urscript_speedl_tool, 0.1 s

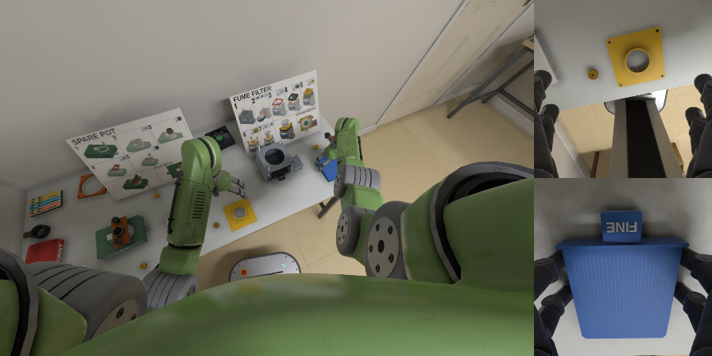R 303 839 501, 0 100 0, 91 0 41, 99, tips 18 -58 147, 18 57 147, -18 57 147, -18 -57 147. L -155 647 258, 0 100 0, 99 0 17, 126, tips 18 74 147, 18 -74 147, -18 -74 147, -18 74 147. Base. Camera 854, 0 89 45, 100 0 0

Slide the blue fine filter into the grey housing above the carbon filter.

speedl(in_tool([0.002, -0.002, -0.005, 0.00, 0.00, 0.00]), a=5) # right
rq_move(91) # right
set_thumb([0.000, 0.106, -0.021]) # right
set_index([0.000, -0.132, -0.048]) # right
set_middle([0.000, -0.126, -0.053]) # right
set_ring([0.000, 0.136, -0.055]) # right
speedl(in_tool([0.000, 0.000, 0.000, 0.00, 0.00, 0.00]), a=5) # left
rq_move(0) # left
set_thumb([0.000, 0.000, 0.000]) # left
set_index([0.000, 0.000, 0.000]) # left
set_middle([0.000, 0.000, 0.000]) # left
set_ring([0.000, 0.000, 0.000]) # left
set_base([0.000, 0.000, 0.00])
